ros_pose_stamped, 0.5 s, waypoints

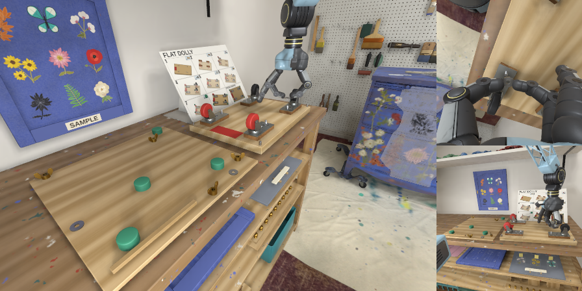R 493 -518 89, 0 0 -100, 98 21 0, 14, tips 0 -22 158, 30 101 174, 0 16 160, -30 101 173. Base. Camera 357 304 321, 42 -77 -48, -89 -46 -4
pose: {position: {x: 0.4932, y: -0.5178, z: 0.0893}, orientation: {x: -0.629, y: -0.777, z: 0.001, w: 0.000}}
gripper: {position: 0.0144}
thumb: {thumb_x: 0.0000, thumb_y: -0.0219, thumb_z: 0.1581}
index: {index_x: 0.0303, index_y: 0.1007, index_z: 0.1738}
middle: {middle_x: 0.0000, middle_y: 0.0158, middle_z: 0.1602}
ring: {ring_x: -0.0303, ring_y: 0.1007, ring_z: 0.1734}
base: {forward: 0.0000, left: 0.0000, turn_left: 0.000}

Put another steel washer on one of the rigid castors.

pose: {position: {x: 0.4896, y: -0.5266, z: 0.0764}, orientation: {x: -0.631, y: -0.776, z: 0.005, w: -0.002}}
gripper: {position: 0.0000}
thumb: {thumb_x: 0.0000, thumb_y: -0.0196, thumb_z: 0.1562}
index: {index_x: 0.0303, index_y: 0.1004, index_z: 0.1739}
middle: {middle_x: 0.0000, middle_y: 0.0114, middle_z: 0.1574}
ring: {ring_x: -0.0303, ring_y: 0.1003, ring_z: 0.1736}
